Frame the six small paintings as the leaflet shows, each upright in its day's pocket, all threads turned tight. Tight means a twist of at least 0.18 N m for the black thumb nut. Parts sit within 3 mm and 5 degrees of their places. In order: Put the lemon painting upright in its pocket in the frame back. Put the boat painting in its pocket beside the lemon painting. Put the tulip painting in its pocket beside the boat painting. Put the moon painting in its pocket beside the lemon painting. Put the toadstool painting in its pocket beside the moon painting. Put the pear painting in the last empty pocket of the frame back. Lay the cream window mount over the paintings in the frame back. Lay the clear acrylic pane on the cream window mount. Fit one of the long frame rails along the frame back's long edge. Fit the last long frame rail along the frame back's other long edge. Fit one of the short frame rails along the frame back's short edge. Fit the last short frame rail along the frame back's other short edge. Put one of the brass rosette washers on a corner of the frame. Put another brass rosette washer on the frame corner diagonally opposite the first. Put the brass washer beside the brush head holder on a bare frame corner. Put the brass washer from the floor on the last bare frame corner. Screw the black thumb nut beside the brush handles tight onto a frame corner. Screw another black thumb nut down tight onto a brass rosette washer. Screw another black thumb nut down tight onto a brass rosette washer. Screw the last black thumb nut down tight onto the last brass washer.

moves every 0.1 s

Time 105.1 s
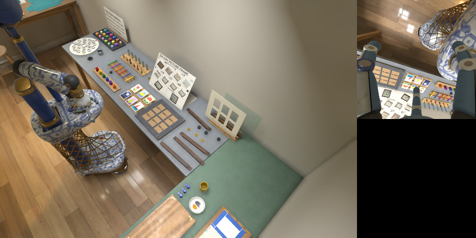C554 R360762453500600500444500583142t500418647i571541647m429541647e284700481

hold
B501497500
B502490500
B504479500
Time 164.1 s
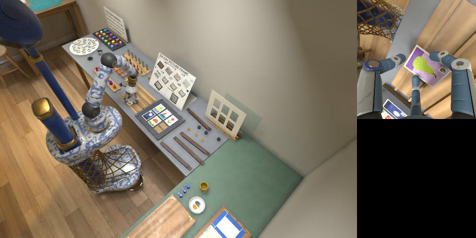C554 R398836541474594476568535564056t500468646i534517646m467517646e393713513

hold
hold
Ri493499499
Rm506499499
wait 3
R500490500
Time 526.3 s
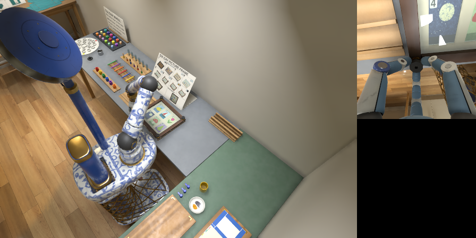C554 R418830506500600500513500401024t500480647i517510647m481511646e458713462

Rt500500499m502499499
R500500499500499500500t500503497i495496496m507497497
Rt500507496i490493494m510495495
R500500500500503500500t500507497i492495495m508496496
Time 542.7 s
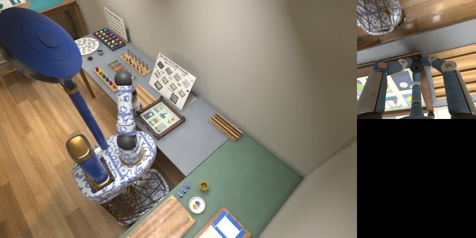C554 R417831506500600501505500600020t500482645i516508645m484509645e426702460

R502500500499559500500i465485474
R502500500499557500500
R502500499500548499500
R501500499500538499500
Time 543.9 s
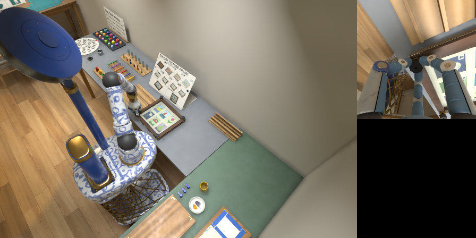C554 R418831506500600500596500472019t500482645i516504644m487513645e410703459

R501500499499533500500i465490475m527475476
R501500499499532499500t501525485i464493476m525473476
R501500499500532499500t501525485i463495475m523471476
R501499499500531499500
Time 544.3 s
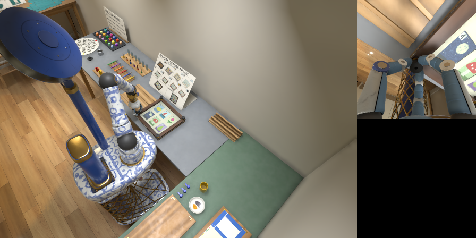C554 R418831506500600500577500436019t500482645i517503644m489515644e405704459

R501499499500524500500t501525485i463496476m522469476
R500500499500517500500
R500500500500499500500t501525485i463497476m522467476
Rt501525485i462498476m521466475
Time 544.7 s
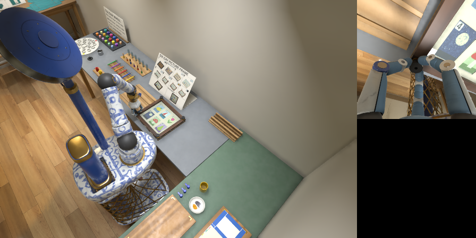C554 R418831506500600500562500422019t500482645i516503644m488514644e403704459

Rt501525485i462498476
Rt501525485i463498476m522466474
Rt501525485
Rt501523487i465495478m524469475
R500500499500500500500t501511495i483497492m512484491
R500500499500499500500t500499500i500499500m501500500
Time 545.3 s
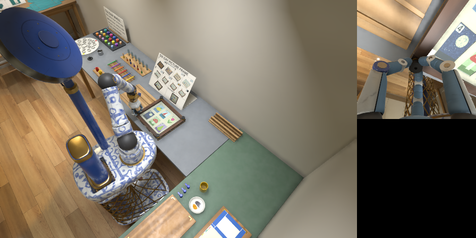C554 R418831506500600500566500425019t500482645i515504644m487514645e404704459

R500500499500498500500i501500500m499500500
R500500500500497500500t500499500i501502500m498501500
R500500500500496500500t500499500m498500500
R500500500500496500500t500497500i501503500m496501500
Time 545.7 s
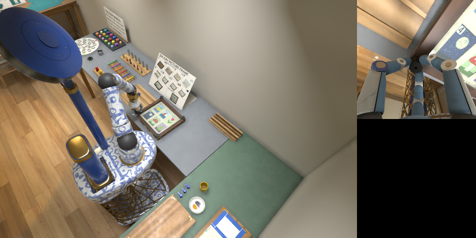C554 R418831506500600500569500428025t500479645i518505645m485515645e404704459

R500500500500497500500t500494501i505507501m493500501
R500500500500497500500t500494501i507509501m493499501
R500500500500497500500t500496501i505507501m494499501
hold
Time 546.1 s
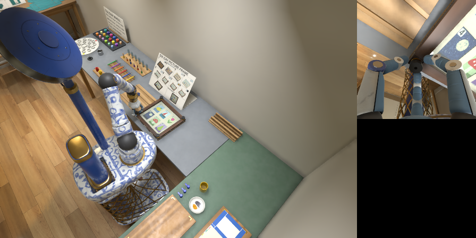C554 R418831506500600500573500431037t500473646i524513646m478514646e404704459

Ri500501501m498499501
hold
R500499500
R500491500
R500480500t500499500i501501500m499500500
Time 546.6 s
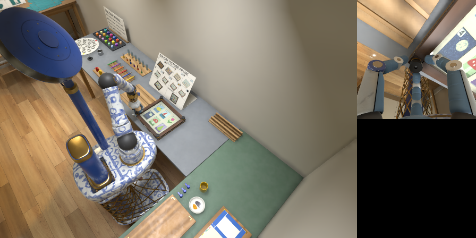C554 R418830506500600500573500432039t500473646i524514647m476514647e404703458

R500466499t500493500i506503500m494503500
R499454499t500490500i509505500m491505500
R497448497t500491500
R493448493
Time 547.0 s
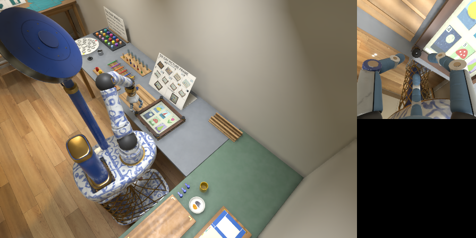C554 R417813505500600500573501432055t500464647i531517647m469517647e405695447

R487459487
R480473481
R478485480
R480490483
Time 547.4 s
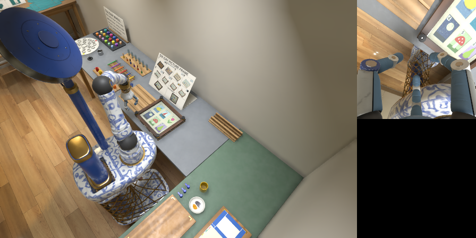C554 R410800499500600500573501431059t500462647i533519647m467519647e407688434

R488495489
R495498495
hold
hold
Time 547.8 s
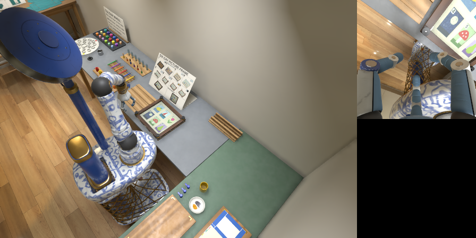C554 R407799496500600500573500431059t500462647i533519647m467519647e407686431

hold
hold
hold
hold
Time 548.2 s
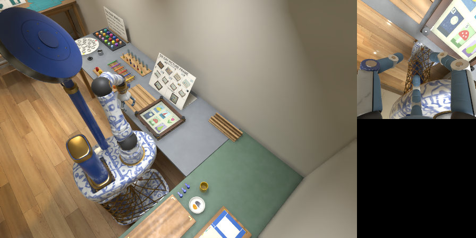C554 R407799496500600500573500431059t500462647i533519647m467519647e407686432

hold
hold
hold
hold
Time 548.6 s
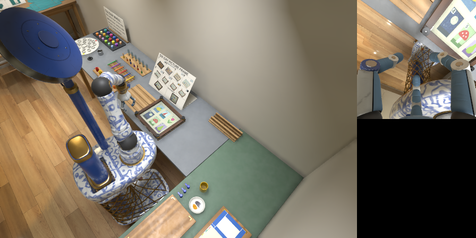C554 R407799496500600500573500431059t500462647i533519647m467519647e407686432

done
